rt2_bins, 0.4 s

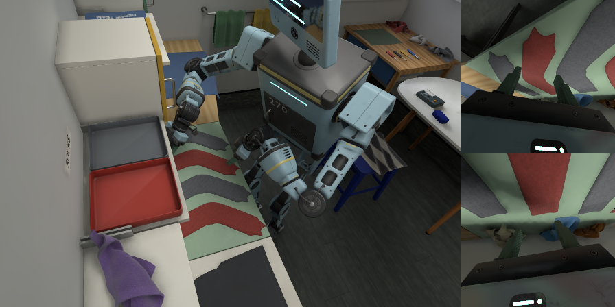R 501 -313 87, 62 -6 -78, 10 100 0, 66. L 297 -93 99, 20 -44 -87, 91 41 0, 67. Base. Camera 910 406 1012, -51 -42 -75, -72 69 10

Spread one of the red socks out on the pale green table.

0 157 136 105 127 117 125 163 124 127 98 153 141 128 162 128 128 128
